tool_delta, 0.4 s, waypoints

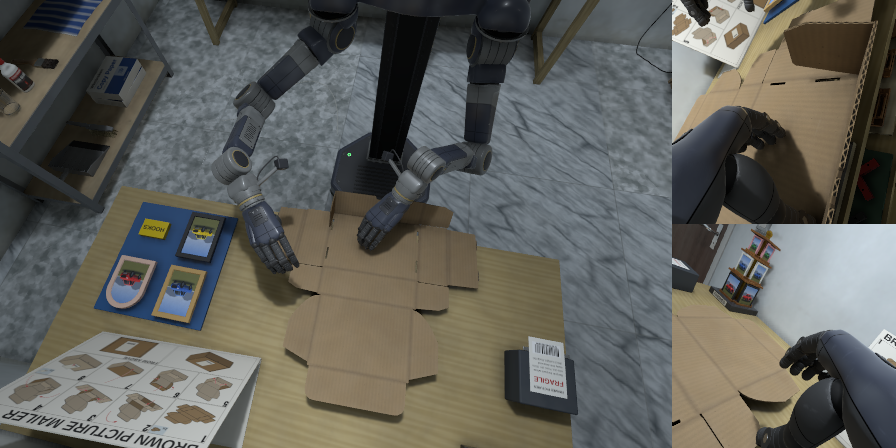R -127 732 234, 33 85 -41, 34 -51 -79, 68, tips 15 5 125, 21 88 125, 4 88 125, -12 89 122, -28 91 109. L 93 849 336, -3 98 -18, 81 13 57, 89, tips 15 5 124, 21 -98 125, 4 -99 126, -12 -99 122, -28 -99 105. Base. Camera 1668, -2 92 39, 100 2 0

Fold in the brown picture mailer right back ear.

R449508545491498478499t500501500i500500500m500499500r500500500l500499500 L501502507508493500499t501499500m500500499r500499500l500499500 B500500500
